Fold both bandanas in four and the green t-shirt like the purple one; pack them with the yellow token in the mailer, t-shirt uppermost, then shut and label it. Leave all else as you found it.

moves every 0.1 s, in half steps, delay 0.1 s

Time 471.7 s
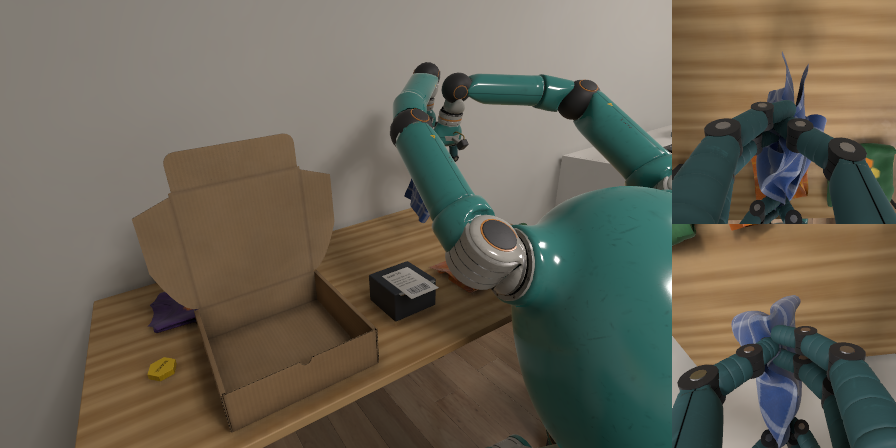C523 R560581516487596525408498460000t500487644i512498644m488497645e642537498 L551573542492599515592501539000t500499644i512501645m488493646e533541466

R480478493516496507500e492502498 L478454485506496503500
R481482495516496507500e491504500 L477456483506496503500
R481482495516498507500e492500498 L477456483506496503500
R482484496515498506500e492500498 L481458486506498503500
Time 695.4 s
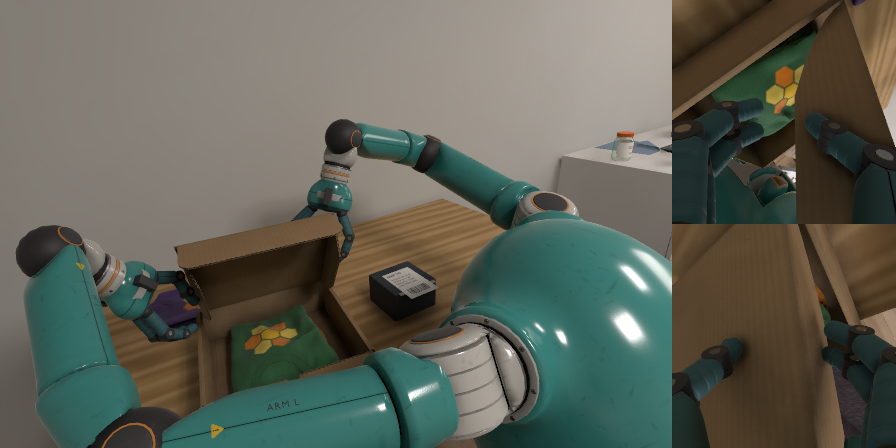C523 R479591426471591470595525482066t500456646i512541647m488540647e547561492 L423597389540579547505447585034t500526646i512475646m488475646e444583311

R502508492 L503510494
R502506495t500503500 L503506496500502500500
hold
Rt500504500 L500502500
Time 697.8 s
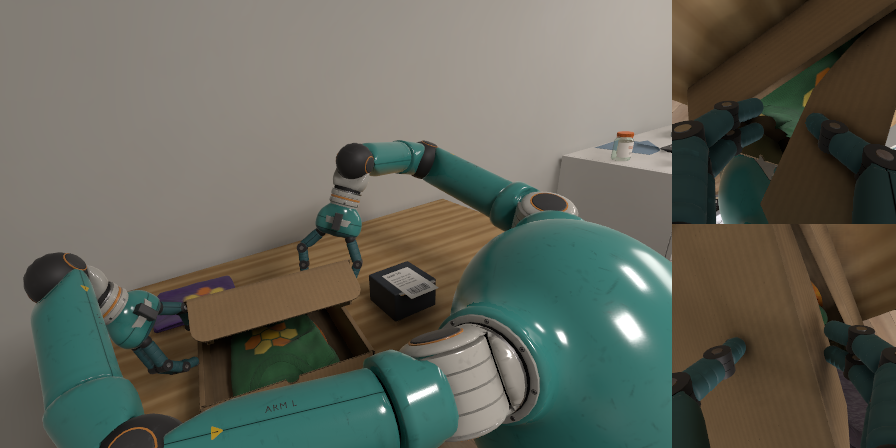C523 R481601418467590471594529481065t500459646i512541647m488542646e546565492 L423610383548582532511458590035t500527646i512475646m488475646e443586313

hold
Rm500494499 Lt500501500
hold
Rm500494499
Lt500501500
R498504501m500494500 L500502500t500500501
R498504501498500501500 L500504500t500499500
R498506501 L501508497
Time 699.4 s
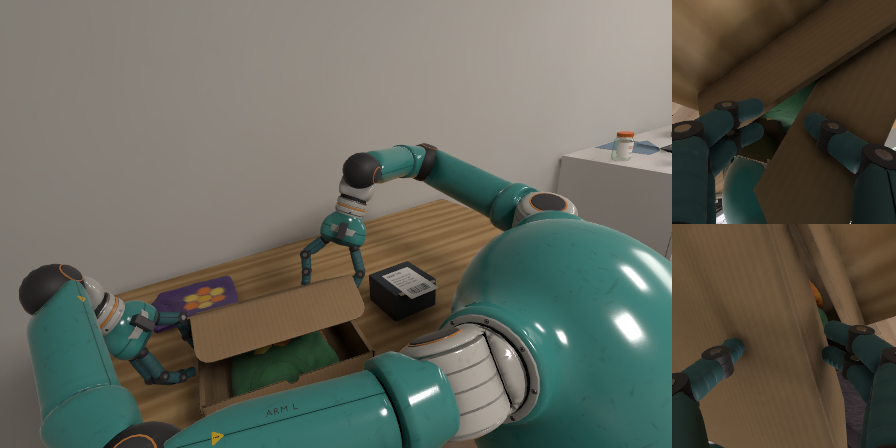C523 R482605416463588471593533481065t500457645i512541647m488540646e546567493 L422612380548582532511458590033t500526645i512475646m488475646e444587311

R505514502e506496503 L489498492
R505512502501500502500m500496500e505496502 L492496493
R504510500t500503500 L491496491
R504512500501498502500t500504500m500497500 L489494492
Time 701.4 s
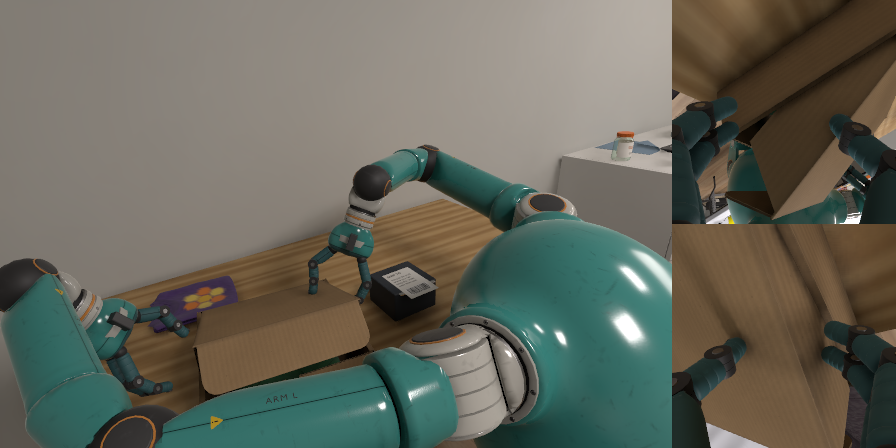C523 R485610416460587472591537483064t500459646i512541647m488540646e548568494 L417608376547583531511460591078t500548646i512453647m488453646e444583312

L501478497497494504500
Rt500502500 L502476495496494505500
L502474495494492506500
L503472494494492506500
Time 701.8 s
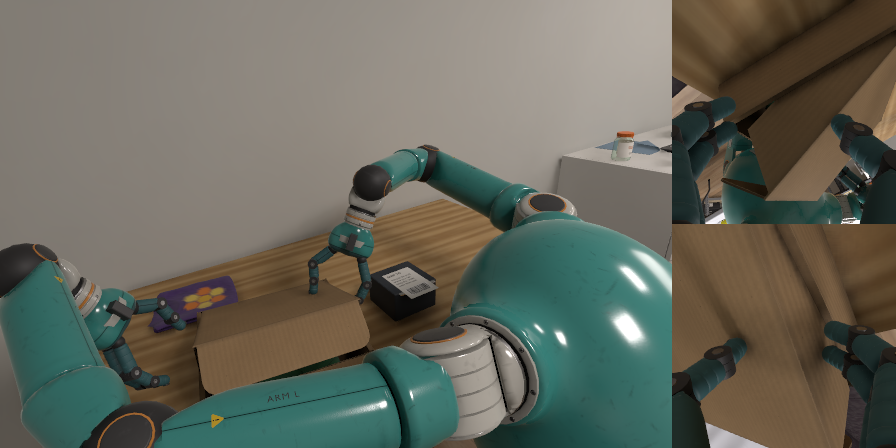C523 R485610416460587472592537483064t500460645i512541647m488541647e548568494 L417604375543585530508463593079t500549646i512452646m488452646e444580311

Rt500502500 L503472494495492507500
Rt500501500 L505472493495490507500
L505474493494490506500
L507476492494490506500
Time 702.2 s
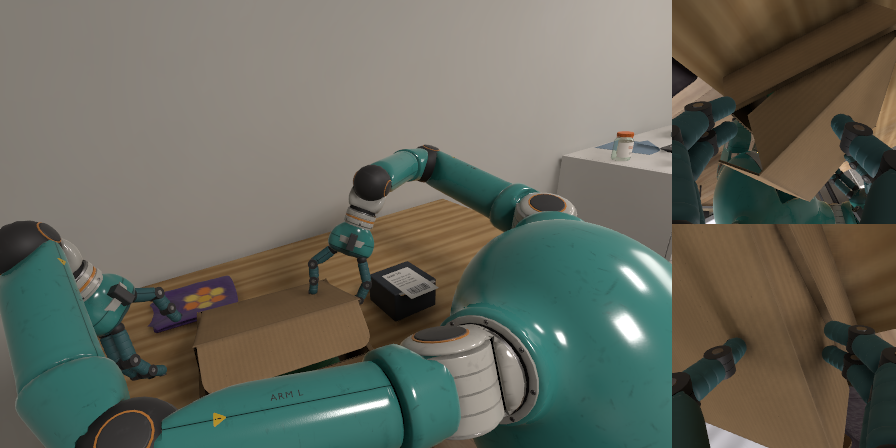C523 R485610416460587472592537483064t500459645i512541647m488541647e548568494 L418598374536588530503467594079t500549646i512452646m488452646e445577309

Rt500501500 L509478491495490507500
L511478491495490507500
L515478494494492506500
L520478496494492506500
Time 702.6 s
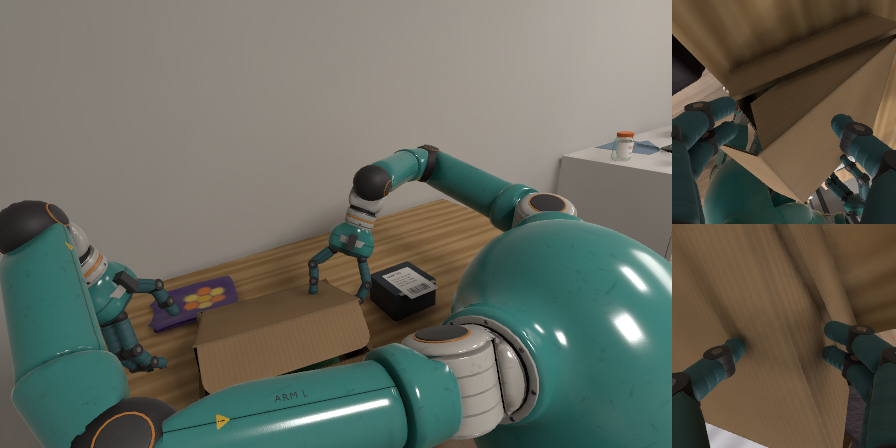C523 R485610416460587472592537483064t500459645i512541647m488541647e548568494 L420593372529591528498471596079t500549646i512452646m488452646e447574307

Rt500501500 L525480495494490506500
Rt500500501 L528480496494490506500
Rt500500501 L529482498495490507500
Rt500500499 L530484500495490507500
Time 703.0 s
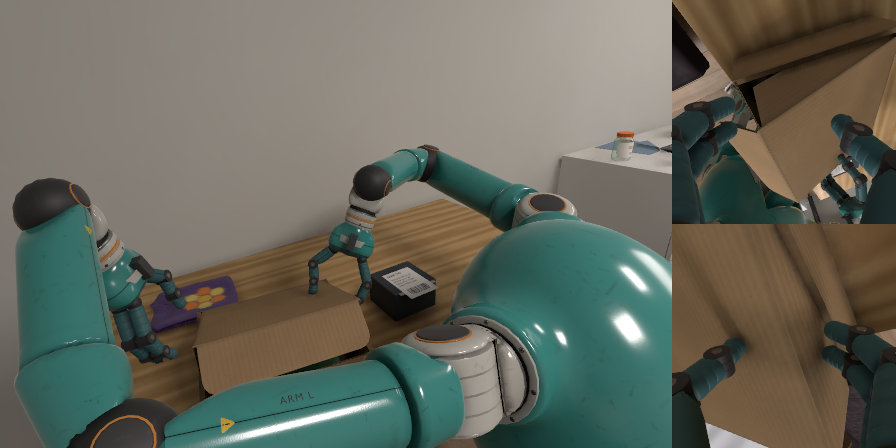C523 R485610416460587472592537483065t500459646i512541647m488541647e548568494 L425588371523594526492475597079t500549646i512452646m488452646e448572304

Rt500500499 L531484499494490506500
L531486499494490506500
R500500500 L531490499494490506500
L532492500495492507500
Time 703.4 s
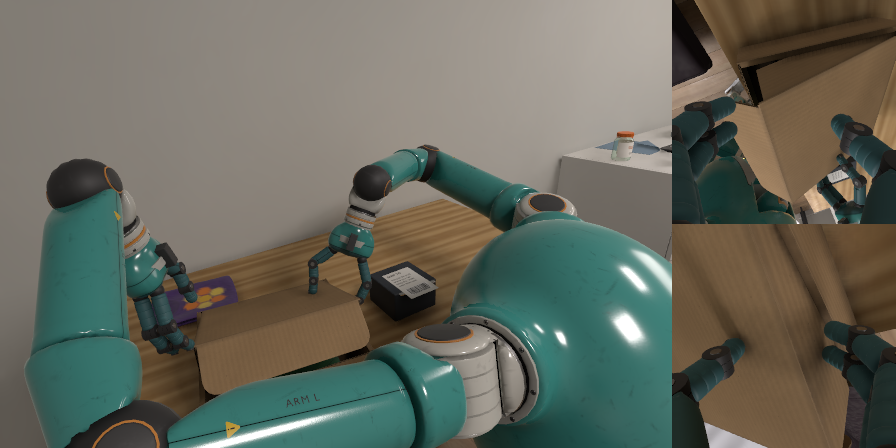C523 R485610416460587472592537483065t500458645i512541647m488541647e548568494 L432585371516596523486479597079t500549646i512452646m488452646e450569301

Rt500500501 L531496503494492506500
L531498503494492506500
L533500502496492505500
L539502504496492505500
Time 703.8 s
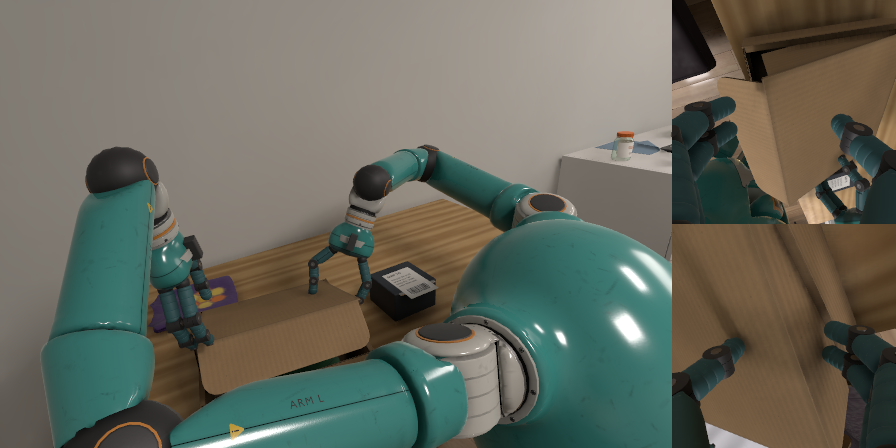C523 R485610416460587472592537483065t500458646i512541647m488541647e548568494 L438585371510597520481482596079t500549646i512452646m488452646e451568300

L541504504494492506500
L545504507494492506500
L543504508494492506500
L543506508494492506500
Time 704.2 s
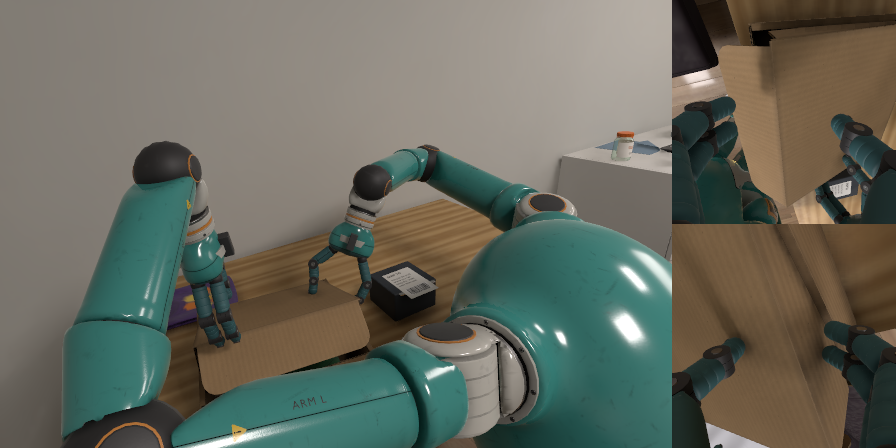C523 R485610416460587472592537483065t500458646i512541647m488541647e548568494 L448585372505599516475485596079t500549646i512452646m488452646e452567299

L542508509493492504500
L540510510493492504500
Rt500500499 L535510510494492506500
L530510509496492505500
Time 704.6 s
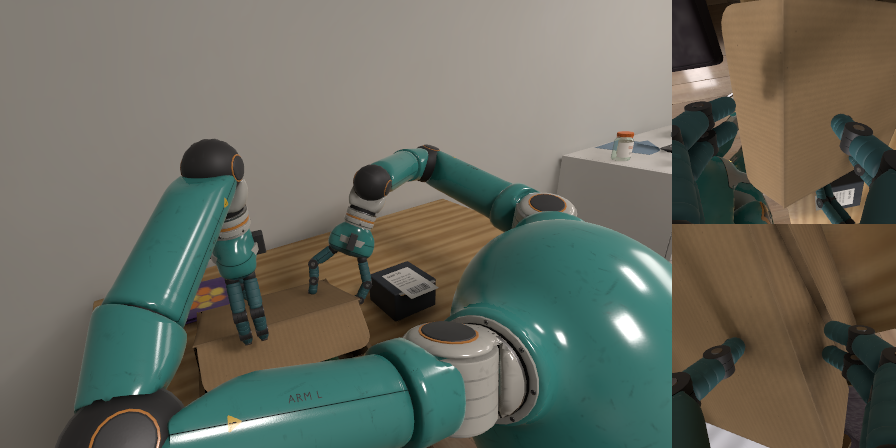C523 R485610416460587472592537483065t500458646i512541647m488541647e548568494 L456587374499599512470489595079t500549646i512452646m488452646e450567303

L523514508497494502500
L516516507497496502500
L510520506e499498503
L507524505
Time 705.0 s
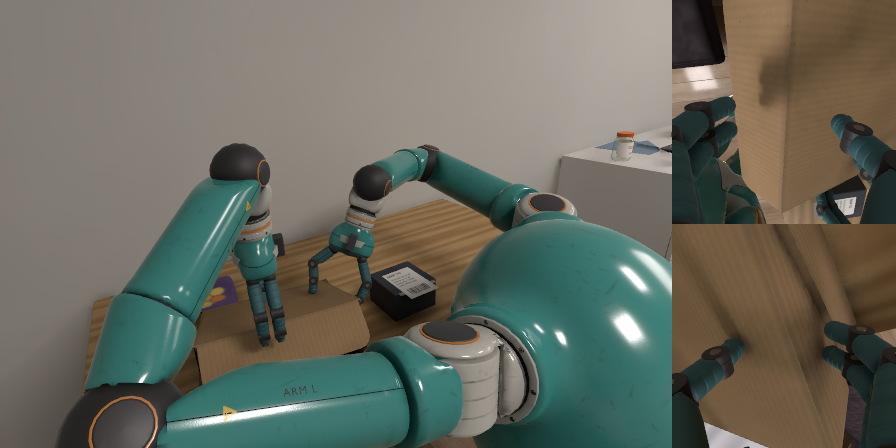C523 R485610416460587472592537483065t500458645i512541647m488541647e548568494 L461590376496600509466491594079t500549646i512452646m488452646e449567306

L505524504
L503524505
Rt500500501 L500520504
L500516504
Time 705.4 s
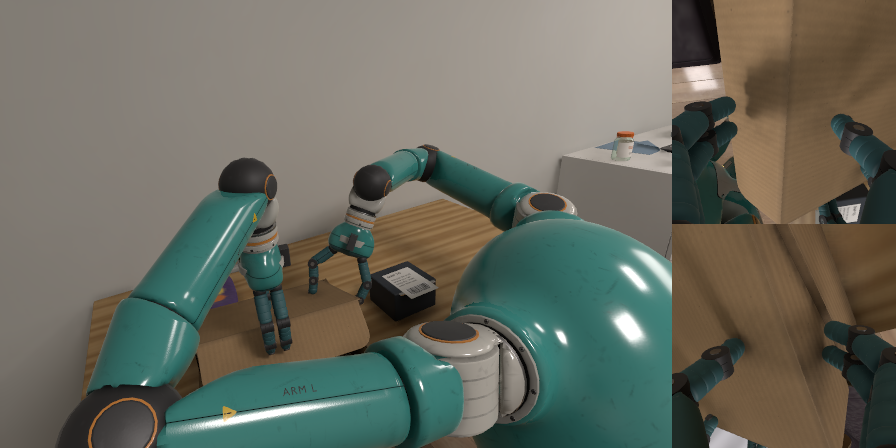C523 R485610416460587472592537483065t500458645i512541647m488541647e548568494 L461595377497600509466491594080t500549646i512452646m488452646e449567305

L501510502
L501506502
hold
hold
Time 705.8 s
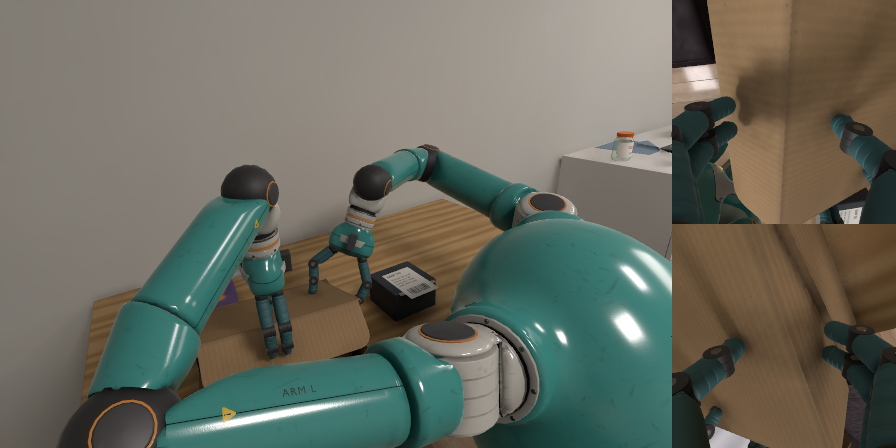C523 R485610416460587472592537483065t500458646i512541647m488541647e548568494 L462597377497600509466491594080t500549646i512452646m488452646e449568305

hold
R501500502
R504496503
R507492505
R510486506
R511484508
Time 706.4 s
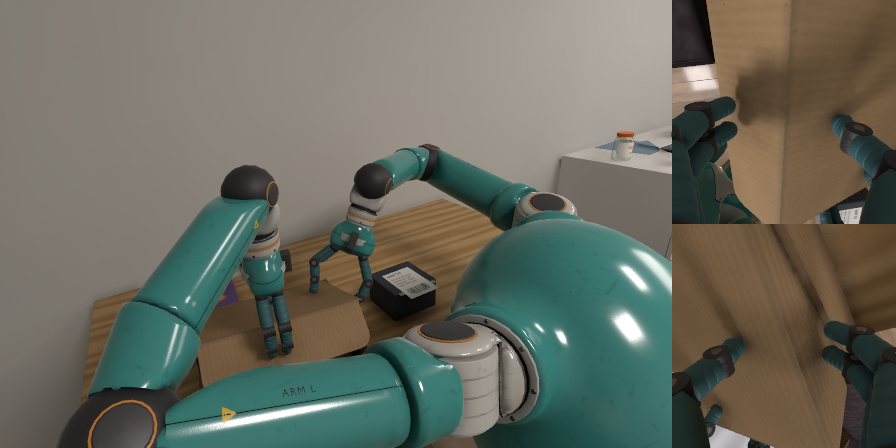C523 R486609416460587472592537483065t500458646i512541647m488541647e549567495 L462597377497600509466491594080t500549646i512452646m488452646e449568305

R509484509
R505484509499504498500
R499484507496510497500
R495484507495514496500
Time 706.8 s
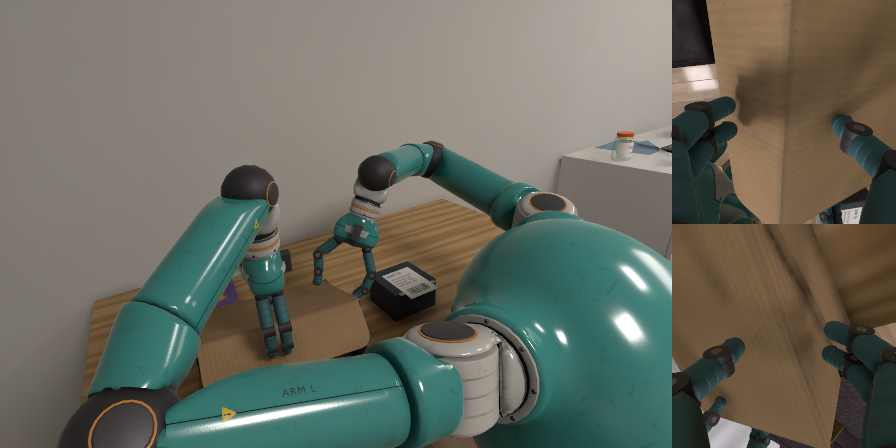C523 R488605418460587472591536482065t500458646i512541647m488541647e551566496 L462597377497600509466491594080t500549646i512452646m488452646e449568305

R492486511494516494500
R490486515493516495500
R487486518493516495500
R487488521493516495500
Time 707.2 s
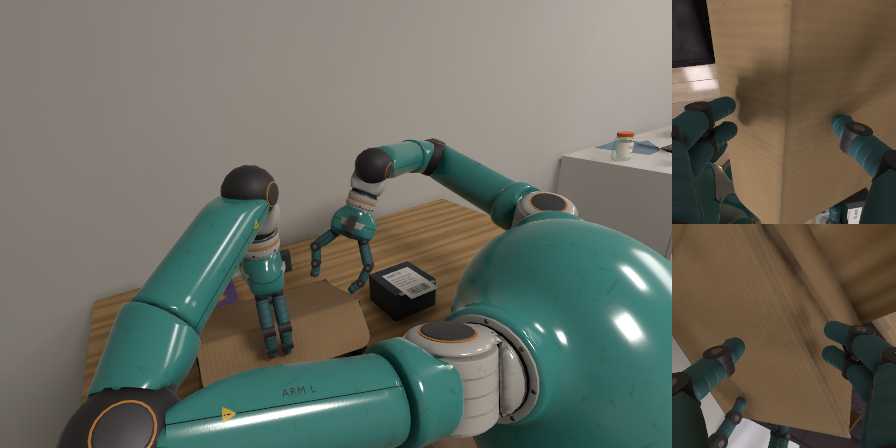C523 R486602420460587473590532471065t500458646i512541647m488541647e552564496 L462597377497600509466491594080t500549646i512452646m488452646e449568305

R485488522495518496500
R485492522495518496500
R482492521493516495500
R483496523493516495500
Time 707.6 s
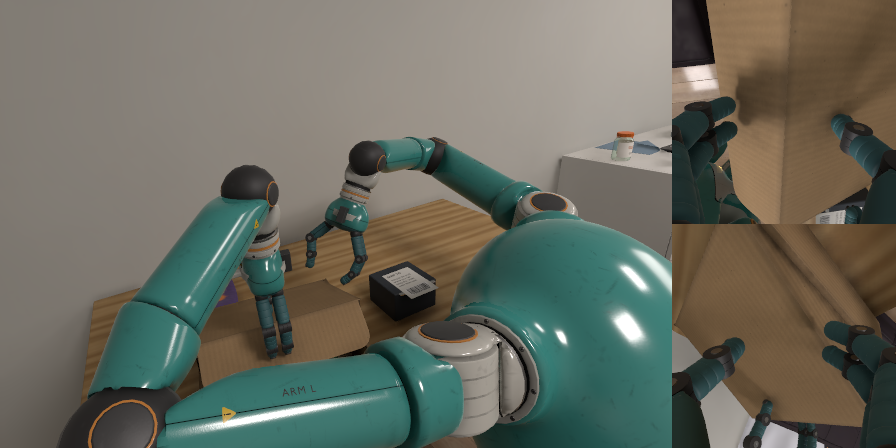C523 R483600425460588474586527458065t500458646i512541647m488541647e553564496 L462597377497600509466491594080t500549646i512452646m488452646e449568305

R481496524494516497500
R481500524493516495500
R479502523493516495500
R473504526491516496500e500502500
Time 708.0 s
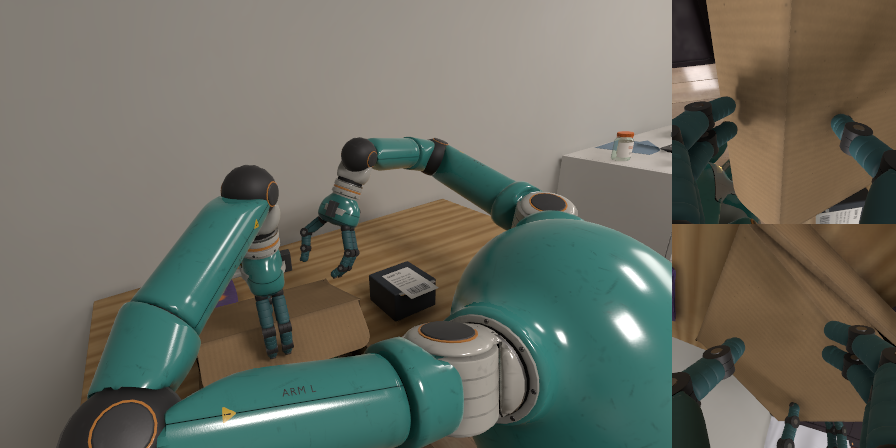C523 R479599430460588474582521446065t500458646i512541647m488541647e554565497 L462597377497600509466491594080t500549646i512452646m488452646e449568305

R472506527490516494500
R468506529490514494500
R466508530491514496500
R464510529491516496500
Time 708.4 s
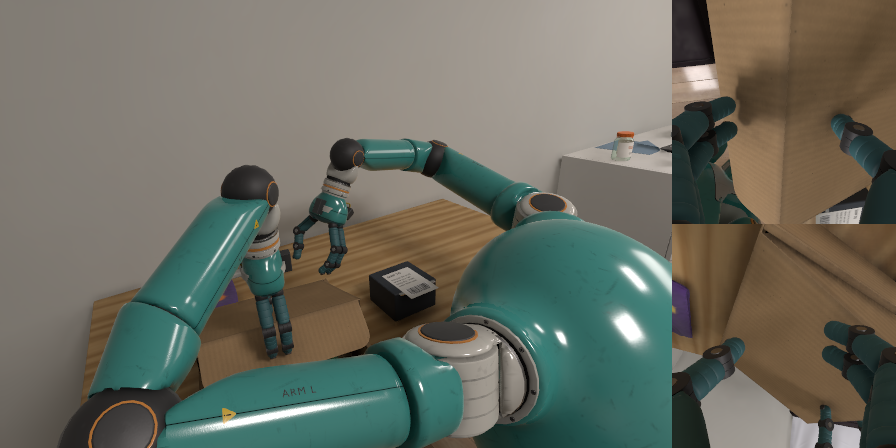C523 R473600436460587472576514436065t500458646i512541647m488541647e553566497 L462597377497600509466491594080t500549646i512452646m488452646e449568305

R461512529491516496500
R459512530489514497500
R459514530489514497500
R459514530491516496500e487508493
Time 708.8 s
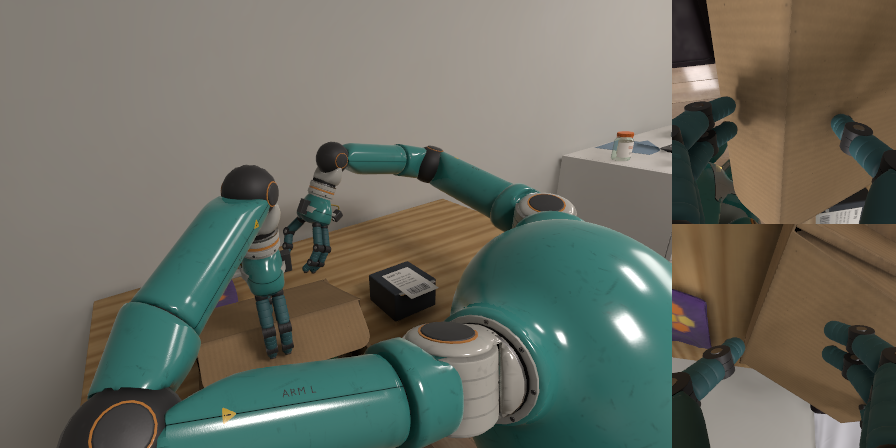C523 R465603443460587470568506427065t500458646i512541647m488541647e551570497 L462597377497600509466491594080t500549646i512452646m488452646e449568305

R458516528491516496500e483506491
R459514525491516496500
R461518524491514496500
R462520521491514496500
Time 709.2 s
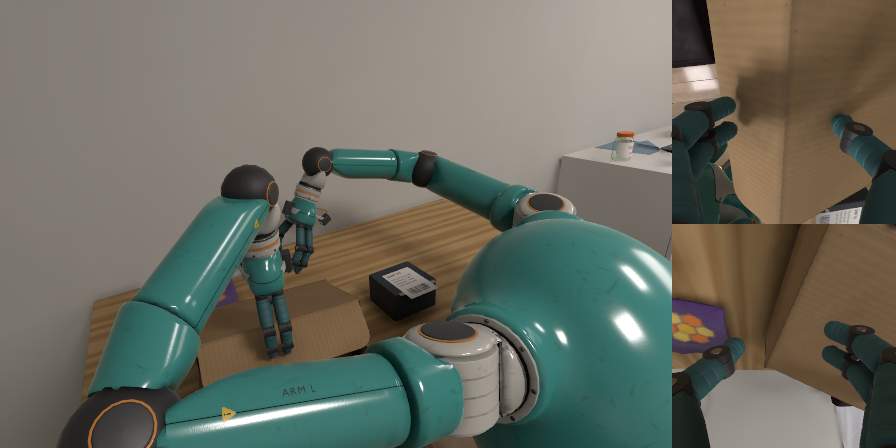C523 R456606449459586468560498420065t500458646i512541647m488541647e547572495 L462597377497600509466491594080t500549646i512452646m488452646e449568305

R461520520491514496500
R459524521494512497500
R457530522494510497500
R455534518494510497500
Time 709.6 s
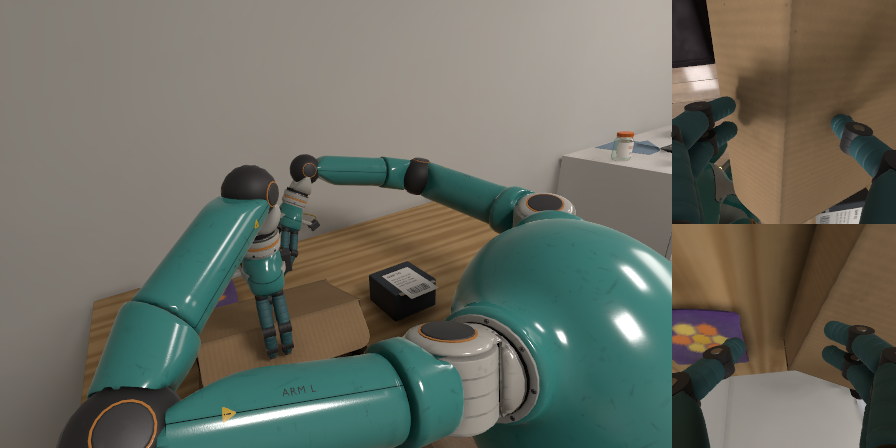C523 R448611453459585467552491415065t500458646i512541647m488541647e542576492 L462597377497600509466491594080t500549646i512452646m488452646e449568305

R458536514494512497500
R464538509494512497500
R471540502495510498500e480514484
R479536496497506499500
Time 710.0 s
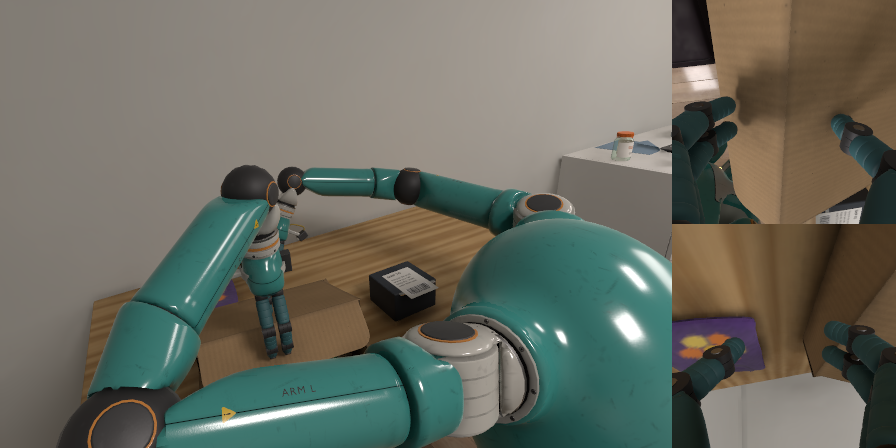C523 R439618456459584465544485412065t500458646i512541647m488541647e536581487 L462597377497600509466491594080t500549646i512452646m488452646e449568305

R486532492
R490530490
R493526488
R497522490
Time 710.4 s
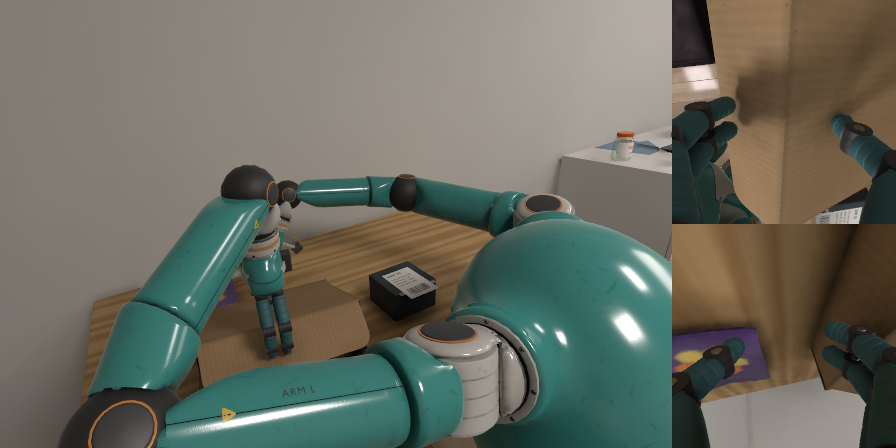C523 R435626455459584465542484411065t500458646i512541647m488541647e533584484 L462597377497600509466491594080t500549646i512452646m488452646e449568305

R498518492
R499512494
R499506494
hold
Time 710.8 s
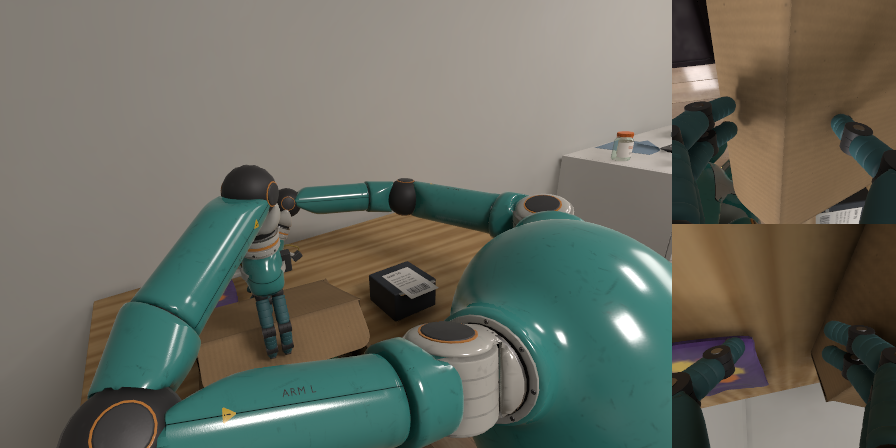C523 R435630453459584465542484411065t500458646i512541647m488541647e532586484 L462597377497600509466491594080t500549646i512452646m488452646e449568305

hold
hold
L498504501504500500500
L497506502508500502500
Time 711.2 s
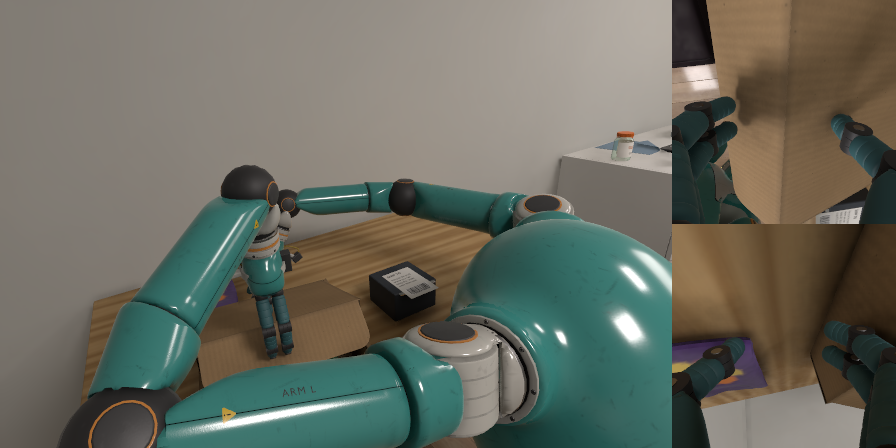C523 R435630453459584465542484411065t500458646i512541647m488541647e532586484 L462598378497600509466490594080t500549646i512452646m488452646e449568305

L497508504509500504500
L500506504509500504500
L500508504511500503500
L497508504511500503500
